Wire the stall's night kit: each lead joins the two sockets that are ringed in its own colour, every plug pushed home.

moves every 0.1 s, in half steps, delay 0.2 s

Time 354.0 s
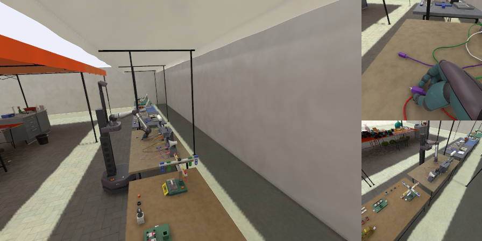C516 R341716787444583495491500600008t515531625i515563626m507544574r490540566l479539559e325613798

R514458500t500505500i501494500
R514456500t501506498i501494498
R510468501t502516494i503484494m500500497r500500498l500501498
Rt503526488i504476488r500500497l500500497
Rt504528487i505474487m500500497
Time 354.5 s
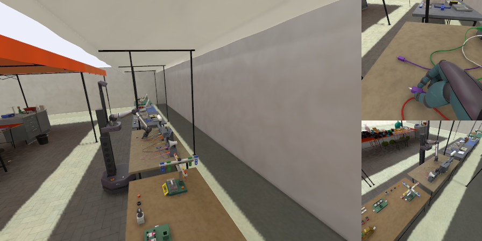C516 R343710788445583495491500600002t515535625i516559626m507544574r490540566l479539559e324609798

Rt504528488i504473487m500500497r500500497l501500497
Rm500500497r500500497
Rt506528488m500500497l501501498
R504494496m500500497r500500497l500501498
R517486491
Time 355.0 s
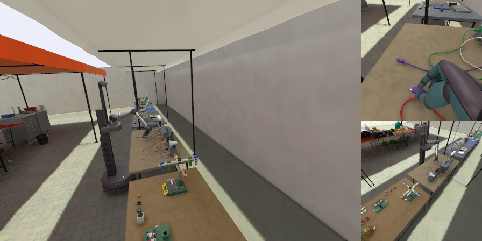C516 R344708788445583495491500600000t513536624i516557625m507544569r490540561l479539555e324608798

R535474483500502500500t507528488m500500497r500501497l500500498
R552462477500506500500
R559458473500514500500i505474488m500500497l500501498
R553462473499528499500r499501499e500508467
R539472479499538499500e499498466
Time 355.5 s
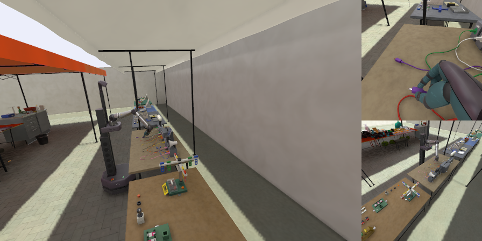C516 R349705786444583496492500600000t514536624i516557625m507544565r490541558l479540552e324609795

R526482484500546500500e494488472
R518486487500548500500i505474487m500501499r500501499l500501500
R515488487500548500500
R517488488499548499500
R517490488499548499500
